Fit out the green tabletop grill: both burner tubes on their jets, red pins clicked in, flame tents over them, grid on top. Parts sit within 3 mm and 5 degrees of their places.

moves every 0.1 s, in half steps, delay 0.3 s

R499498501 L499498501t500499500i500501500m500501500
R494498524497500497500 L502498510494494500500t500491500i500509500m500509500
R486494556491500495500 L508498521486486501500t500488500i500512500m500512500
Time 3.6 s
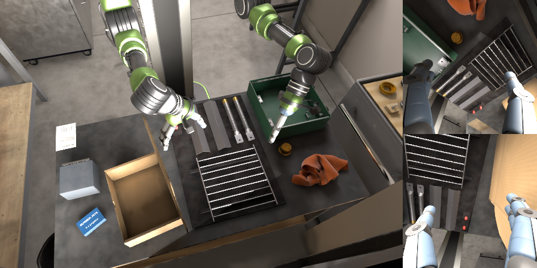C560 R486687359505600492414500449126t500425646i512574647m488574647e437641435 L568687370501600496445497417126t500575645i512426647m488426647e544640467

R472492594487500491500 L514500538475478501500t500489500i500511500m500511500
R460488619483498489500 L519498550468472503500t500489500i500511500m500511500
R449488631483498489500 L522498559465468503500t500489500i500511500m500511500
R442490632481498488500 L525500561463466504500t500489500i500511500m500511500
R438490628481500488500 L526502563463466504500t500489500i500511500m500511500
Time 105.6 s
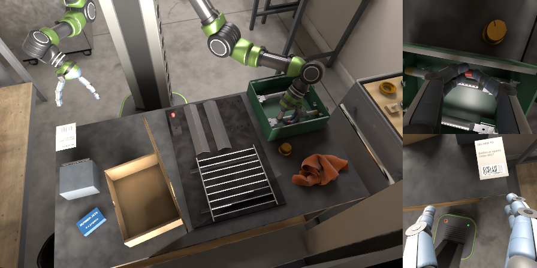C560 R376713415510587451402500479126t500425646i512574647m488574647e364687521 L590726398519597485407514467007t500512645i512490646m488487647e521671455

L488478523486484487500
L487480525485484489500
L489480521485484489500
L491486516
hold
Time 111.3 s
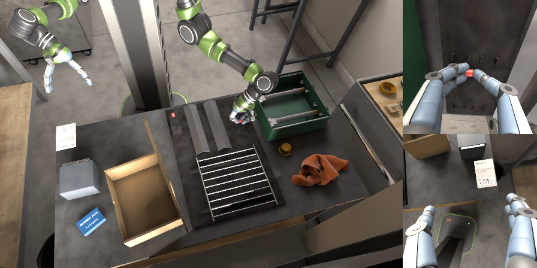C560 R376691415510587451402500479126t500425646i512574647m488574647e364666521 L543740408500600499403500474007t500513645i512490646m488488646e494666465

L499498502t500503500i500496500m500497500
Lt500504500i500495500m500496500
L499496502t500506500i500491500m500494500
L499486502i500491500
L499466502t500504501i500494501
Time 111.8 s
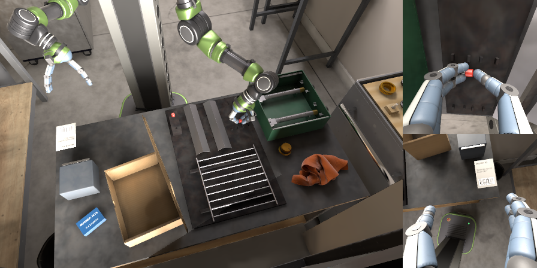C560 R376691415510587451402500479126t500425646i512574647m488574647e364666521 L543739408500600499403500474013t500516645i512488646m488485646e494666465

L497458501500494496500
L497466501501484487500m500499501
L496482500500474478500
L496492498500466474500
L494496499497464472500
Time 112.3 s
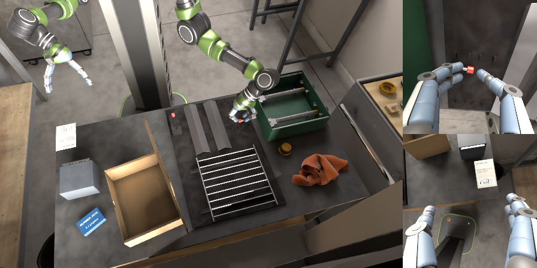C560 R376691415510587451402500479126t500425646i512574647m488574647e364666521 L543735408501600499404501473024t500521645i512480647m488480646e493667466

L494494499495462472500
L493490501493460471500
L491486501490460472500
L491484501490460472500
L491484501490462472500
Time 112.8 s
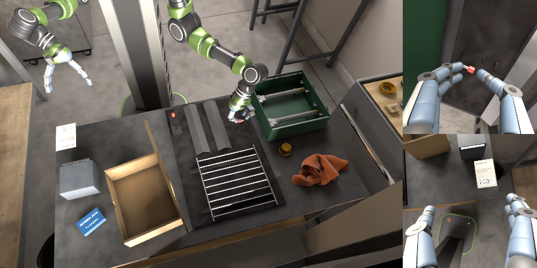C560 R376691415510587451402500479126t500425646i512574647m488574647e364666521 L542733407521598501417519448025t500522646i512480647m488479647e481670474

L492486499491462470500
L492488499490464467500
L490488498491464466500
L489490500491466466500
L490490498489466465500
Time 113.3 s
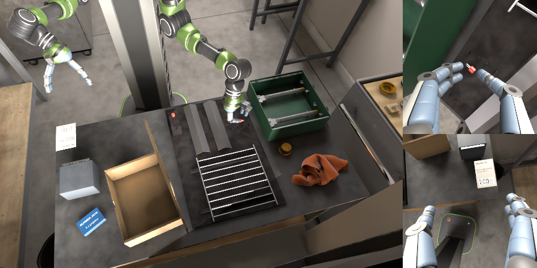C560 R376691415510587451402500479126t500425646i512574647m488574647e364666521 L541731407538592503437529428025t500522646i512480647m488479647e474671480

L492492499488466467500
L492492499489468465500
L492492499489468465500
L492494499487468464500
L492494499487468464500
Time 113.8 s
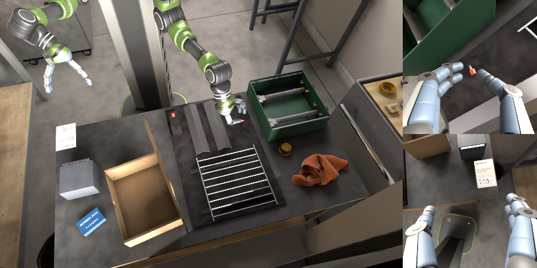C560 R376691415510587451402500479126t500425646i512574647m488574647e364666521 L540728407558581509465535413025t500522646i512480647m488479647e467671488

L492496499486472466500
L494498499489476469500
L496498500491482476500
L498498499
hold
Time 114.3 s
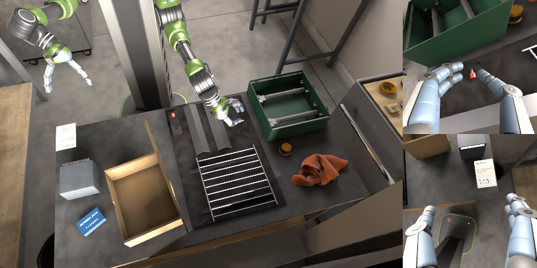C560 R376691415510587451402500479126t500425646i512574647m488574647e364666521 L539727406573566518494533406025t500522646i512480647m488479647e467671492

hold
L499498502
hold
hold
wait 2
L501500503
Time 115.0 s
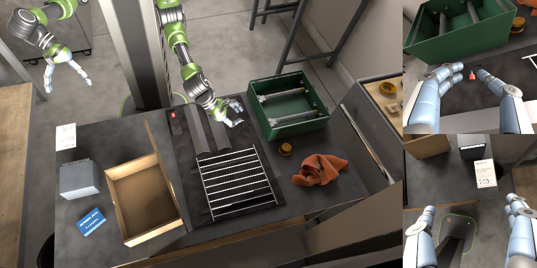C560 R376691415510587451402500479126t500425646i512574647m488574647e364666521 L539727406577560521502530405025t500522646i512480647m488479647e467671491

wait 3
L502514505500506500500
L506530507500514500500
L508544512500520500500
L510546513500520500500
L509540510500516500500
L508534506500512500500
L507528503
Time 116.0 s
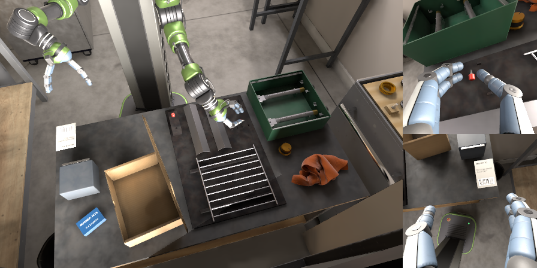C560 R376691415510587451402500479126t500425646i512574647m488574647e364666521 L540731407578560516496530405025t500522646i512480647m488479647e467671493

L507524503
L506516502
hold
hold
Lt500503501
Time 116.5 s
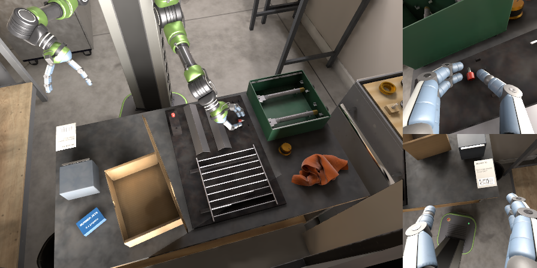C560 R376691415510587451402500479126t500425646i512574647m488574647e364666521 L542738408579560509489530405024t500520645i512480647m488479647e466671493

Lt500504501
hold
L502506505502496501500t500505502
L502500505502494501500
L503498508502492501500t500505502
L502500512t500505502
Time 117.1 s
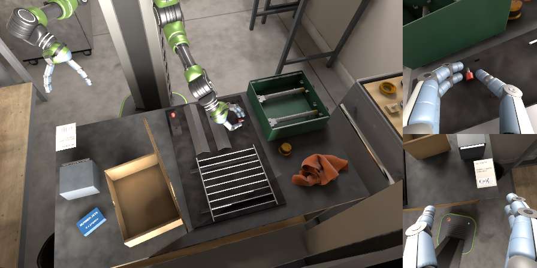C560 R375691415511587451402500479126t500425646i512574647m488574647e364666521 L542738407579560508488529405023t500519644i512480647m488479647e466671493

L502504516
L501506518503498499500t500503501
L502510520
L501512522t500499500
L501514522
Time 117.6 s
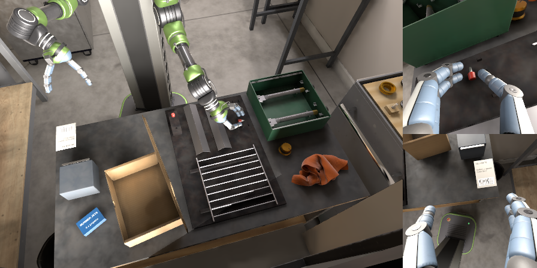C560 R375691415511587451402500479126t500425646i512574647m488574647e364666521 L541737409579560511491529405028t500524646i512480647m488479647e466671494

L501516522t500496500
Lt500497500
L501506509t500498500
hold
Lt500499500
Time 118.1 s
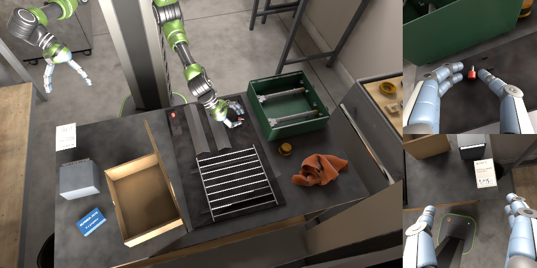C560 R376691415511587451402500479126t500425646i512574647m488574647e364666521 L541738412579560511491529405027t500523646i512480647m488479647e465670496

Lt500499499
hold
L499504506502502501500
L501500507501510503500
L502496512501520503500
L503496512500526504500
L503498512501528503500t500501501
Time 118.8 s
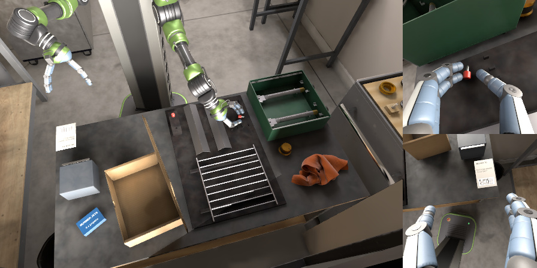C560 R376691415511587451402500479126t500425646i512574647m488574647e364666521 L542739412579560511491530405024t500521645i512480647m488479647e464670496

L504500506499520502500
L503502503
Lt500501500
hold
hold
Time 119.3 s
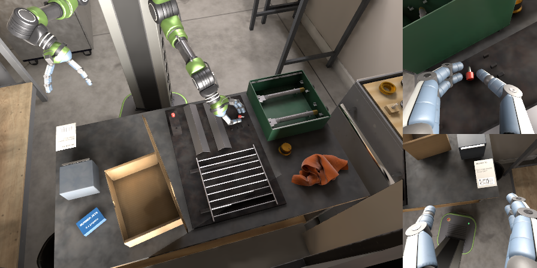C560 R376691415510587451402500479126t500425646i512574647m488574647e364666521 L542739414579562499476530408024t500521646i512480647m488479647e461669500

Lt500496500i500505500m500505500
Li500506500m500506500
hold
Lt500496500i500506499m500506499
Lt500496501i500505500m500505500
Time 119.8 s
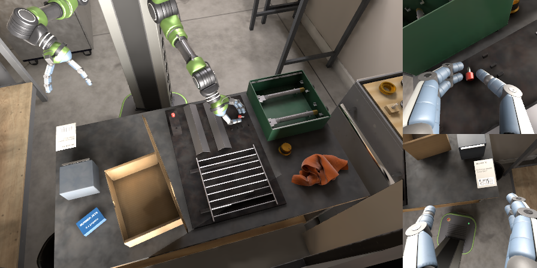C560 R376691415510587451402500479126t500425646i512574647m488574647e364666521 L542739414579562498474529408021t500519645i512481647m488481647e460669500

Lt500496500
Lt500497499i500503499m500503499
Lt500496498i500503499m500504498
Lt500498498i500502499
Lt500496499i500503500m500505499
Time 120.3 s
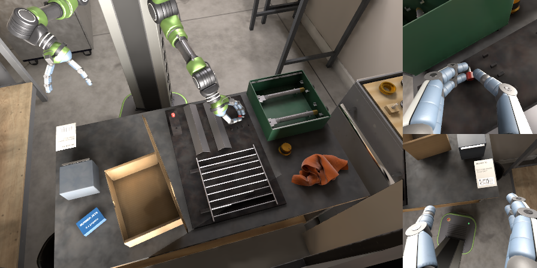C560 R376691415510587451402500479126t500425646i512574647m488574647e364666521 L542739414579562498475530408009t500514646i512489647m488487647e460669500

Li500502499
hold
Lm500506498
Li500501500
hold
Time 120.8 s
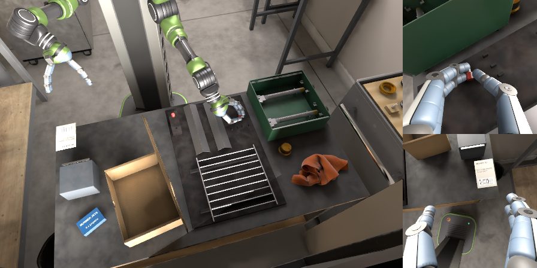C560 R376691415510587451402500479126t500425646i512574647m488574647e364666521 L542739414579562498475530408006t500513645i512492646m488488647e460669500

L499494502
L499486502
L499472502
L499456502i500499500
L500444500t500497499
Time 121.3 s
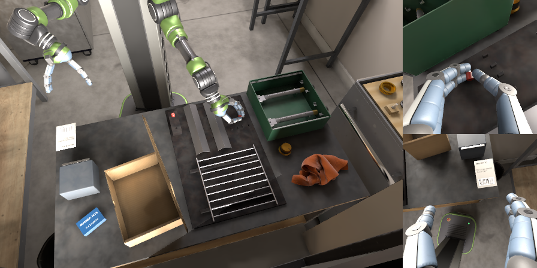C560 R376691415510587451402500479126t500425646i512574647m488574647e364666521 L542739414579562498475530408005t500513645i512493645m488488647e460669500

L499440502
L499448502
hold
L500484500t500496499i500501500m500507498
hold
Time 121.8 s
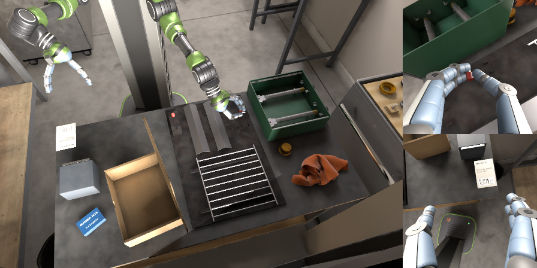C560 R376691415510587451402500479126t500425646i512574647m488574647e364666521 L542729414579562498474529408006t500513645i512492645m488488647e459669502

hold
hold
L485498494502500512500t500498499i500499501m500505498
L471496487502500525500
L454494480502500536500t500499499m500504498
L444492478503500543500i500499500
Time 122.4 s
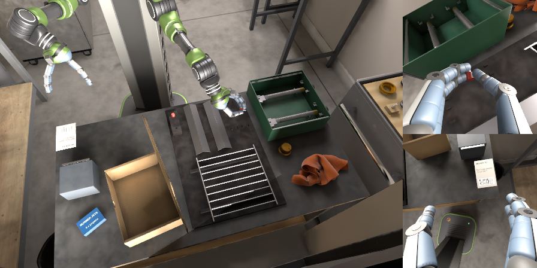C560 R376691415510587451402500479126t500425646i512574647m488574647e364666521 L542726414579562498475530408005t500513646i512493645m488488647e458669503

L438492478502500546500i500499500
L433490478501500548500t500497499
L431492479501500548500t500494498i500502499m500506498
L431492479501500548500t500492497i500504498m500507497
L430496481501500548500m500508497
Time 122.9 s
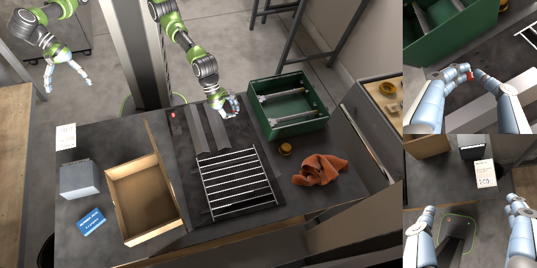C560 R376691415510587451402500479126t500425646i512574647m488574647e364666521 L533726410563578499468525408007t500514645i512492646m488489647e460669500

L427498482500502550500
L425498481500502550500t500495498
L425498481501500548500
L425498481501500548500
L425496483501500548500
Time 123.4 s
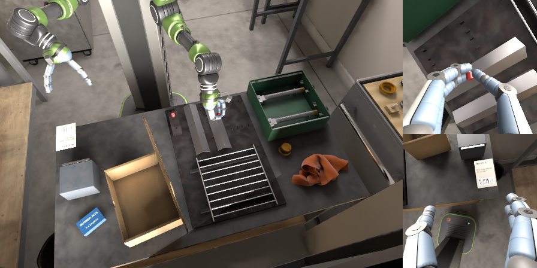C560 R376691415510587451402500479126t500425646i512574647m488574647e364666521 L518725406533595500462513409003t500512645i512495644m488488647e463670496

L422496484500500550500
L422496484501500548500
L420494483501500548500
L418492483501500548500
L418486484500500550500
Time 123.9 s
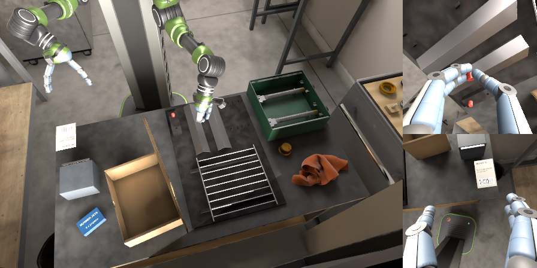C560 R376691415510587451402500479126t500425646i512574647m488574647e364666521 L501725402499600501459500409003t500512644i512495644m488488647e465671492

L421484486499500548500
L430488490501500544500
L442498493500502535500
L462516497501502524500
L481530498
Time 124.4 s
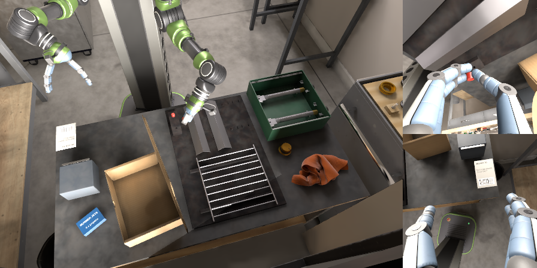C560 R376691415510587451402500479126t500425646i512574647m488574647e364666521 L484723398465594501461487409003t500512645i512495644m488488647e468671488

L496530500
hold
L501506503
hold
hold
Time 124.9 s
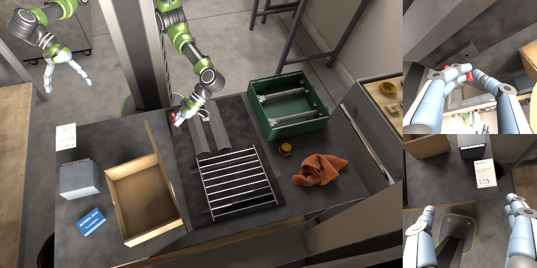C560 R376691415510587451402500479126t500425646i512574647m488574647e364666521 L476726397450587502463481409003t500512645i512495644m488488647e469671487

L499514502
L502530501t500497499m500509496
L502536501
L502530501
L499520502
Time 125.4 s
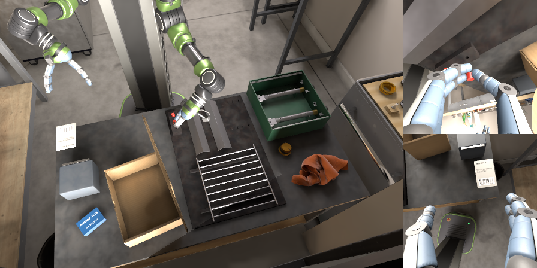C560 R376691415510587451402500479126t500425646i512574647m488574647e364666521 L476727397450587502463481409003t500512645i512495644m488488647e469671487

L499514502
L499510502t500495499
L499508502
L499506502
L499504502
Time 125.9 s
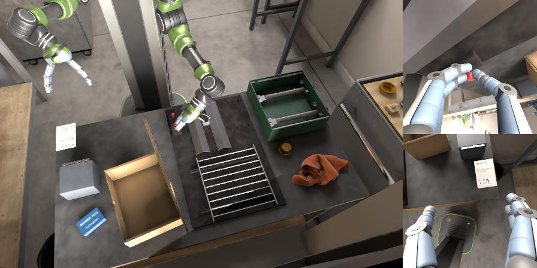C560 R376691415510587451402500479126t500425646i512574647m488574647e364666521 L476733397450587502463481409003t500512645i512495644m488489646e469671485

Lt500497499i500498501m500506498
Lt500498500i500497502m500504499
Lt500498499
Lt500498499
Lt500498499i500496502m500504499
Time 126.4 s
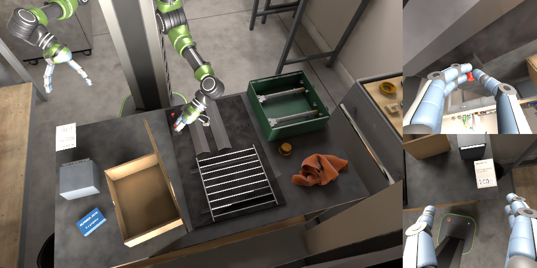C560 R376691415510587451402500479126t500425646i512574647m488574647e364666521 L476735397450587502463481409003t500512645i512495644m488489646e469671485

Lt500499500m500503499
L499502502i500495502
L499504502
Lt500499499
hold
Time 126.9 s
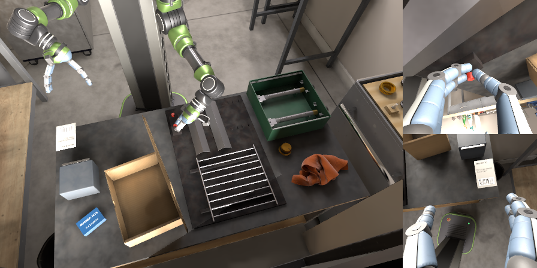C560 R376691415510587451402500479126t500425646i512574647m488574647e364666521 L476735397450587502463481409004t500513646i512495644m488489647e469671485

hold
Lt500499500i500497502m500501500
Lt500500501i500500501m500499500
Lt500501500i500498500m500498500
Lt500503500i500496500m500497500
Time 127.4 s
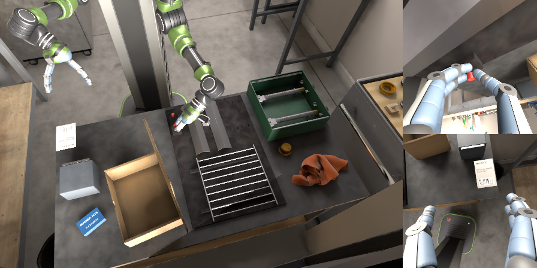C560 R376691415510587451402500479126t500425646i512574647m488574647e364666521 L476735397450587502463481409004t500514645i512496644m488489647e469671485

Lt500504500i500494501m500496500
Lt500506500i500488502m500494500
Lt500504500i500485504
Li500482504
Li500482505m500499500
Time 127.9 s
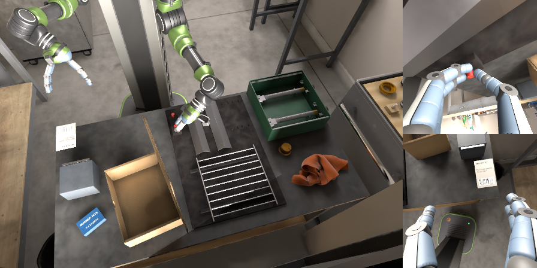C560 R376691415510587451402500479126t500425646i512574647m488574647e364666521 L476735397450587502463481409010t500517646i512495643m488485647e469671485

Li500481505
Li500481506
Li500480506
L500502504i500480506
L500502504i500479506
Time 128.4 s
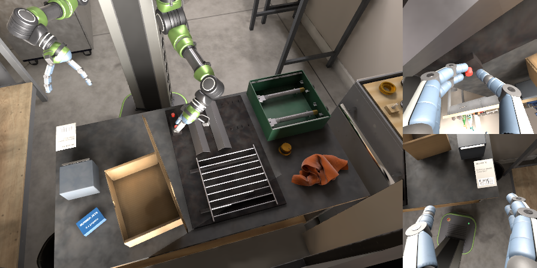C560 R376691415511587451402500479126t500425646i512574647m488574647e364666521 L476735397450587502463481409018t500520646i512488643m488481647e469671485

L500496504i500478506
L498486504
L497472501i500501500
L497458501i500512498
L499462502i500515497
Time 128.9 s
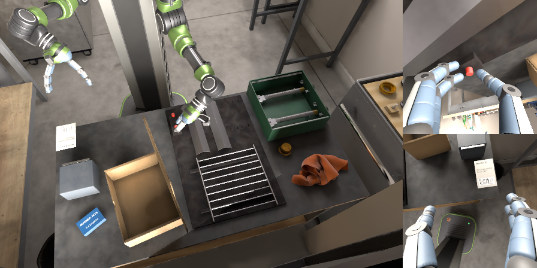C560 R376691415510587451402500479126t500425646i512574647m488574647e364666521 L477734397450587502463481409028t500520646i512469650m488481647e469671485

L499474502
hold
L499496502
hold
hold
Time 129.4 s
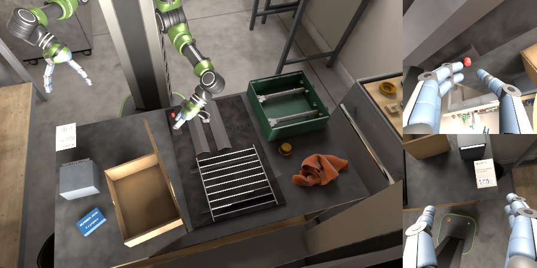C560 R376691415510587451402500479126t500425646i512574647m488574647e364666521 L476728397450587502463481409022t500520646i512480647m488481647e469671486

L497494501500498489500
L495490502500498478500
L491486501501498468500
L488482502499498462500
L488480502499498461500
L490480502498496458500
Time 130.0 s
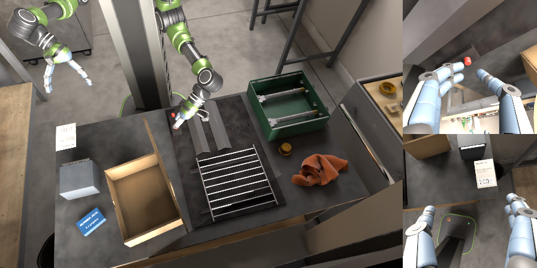C560 R376691415510587451402500479126t500425646i512574647m488574647e364666521 L476727397456590502463484409022t500520646i512481647m488481647e468671488

L490480502498496458500
L492480503498496460500
L492480503498498464500
L494482504497498471500
hold
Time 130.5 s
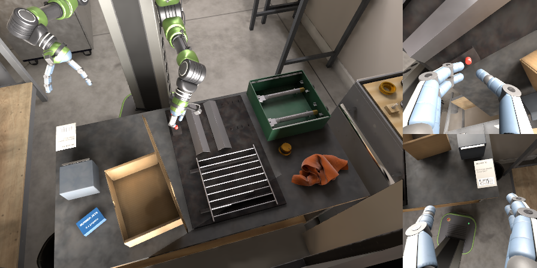C560 R376691415510587451402500479126t500425646i512574647m488574647e364666521 L475724397484599501461495408022t500520646i512481647m488481647e467671495

L497494503499500491500
hold
hold
L500500500
hold
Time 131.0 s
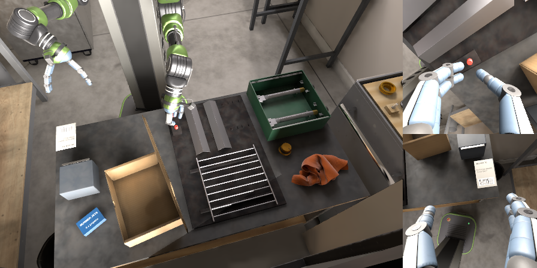C560 R376691415510587451402500479126t500425646i512574647m488574647e364666521 L474721398500600500462500408022t500520646i512481647m488481647e468670499

L500514500
L498540499
L498558499
L498564499
L498556499
L499548502
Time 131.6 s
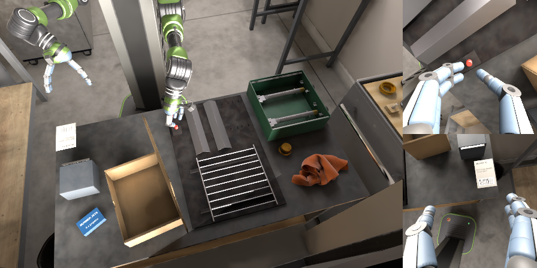C560 R376691415510587451402500479126t500425646i512574647m488574647e364666521 L474725397500600500462500408022t500520646i512481647m488481647e468670499

L499536502
hold
hold
hold
hold
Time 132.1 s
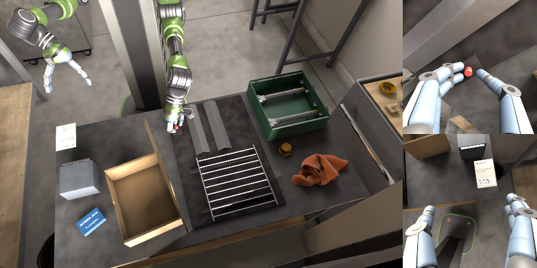C560 R376691415510587451402500479126t500425646i512574647m488574647e364666521 L474735397500600500462500408022t500520646i512481647m488481647e468670498

Lt500494500i500506500m500506500
hold
hold
Lt500494500i500506500m500506500
Lt500494500i500506500m500506500
Lt500494500i500506500m500506500
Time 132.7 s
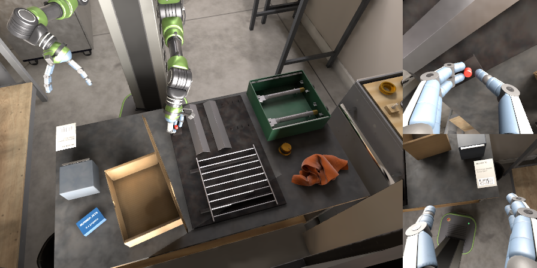C560 R376691415511587451402500479126t500425646i512574647m488574647e364666521 L474736397500600500462500408015t500517646i512484647m488485647e468670498

Lt500499499i500506499m500501499
Lt500495498i500503498m500504498
Lt500490496i500506497m500508497
Lt500486494i500509496m500511496
Lt500486494i500510496m500511496
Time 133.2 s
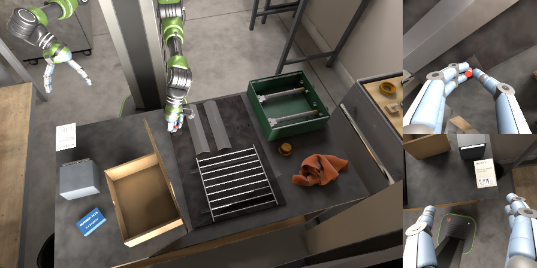C560 R376691415511587451402500479126t500425646i512574647m488574647e364666521 L474735397500600500462500408006t500512647i512490648m488489648e468670498

Lt500487494
hold
hold
L499484502
L503468503500498500500
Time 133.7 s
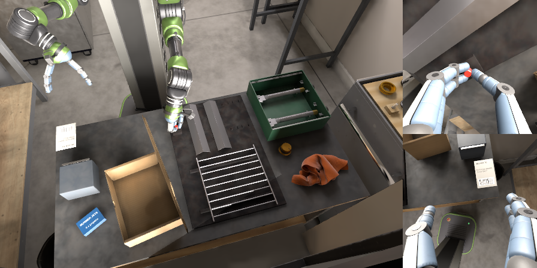C560 R376691415510587451402500479126t500425646i512574647m488574647e364666521 L474736397500600500462500408002t500510645i512491647m488490647e468670498

L517454501
L539452499500494500500
L574452499500492500500
L606454502500488500500
L626456506500486500500
